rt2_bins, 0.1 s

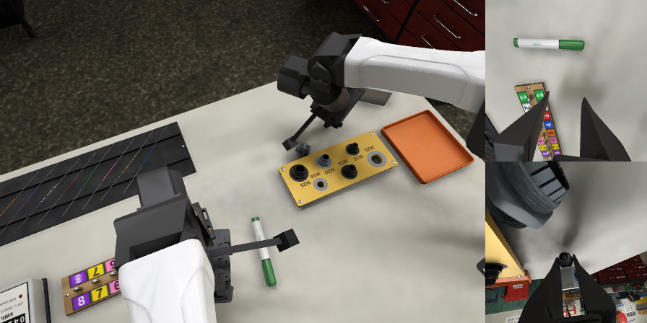R 502 -172 23, 15 -60 -79, 97 25 -1, 22. L 321 210 99, 0 -1 -100, -88 47 -1, 51. Camera 241 217 612, 42 -23 -88, -52 -85 -3

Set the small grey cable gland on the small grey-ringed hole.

0 128 128 135 128 127 128 215 128 128 128 128 128 128 82
